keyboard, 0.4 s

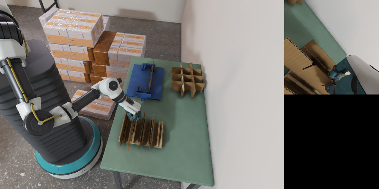R -14 780 496, 1 97 -25, 99 -5 -14, 0, tips 15 38 124, 24 52 125, 6 52 125, -10 41 57, -21 40 52. Base. Camera 917, 3 76 65, 100 -4 0

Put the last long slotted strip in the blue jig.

> d8 r2 w54 ring 1 1 -1
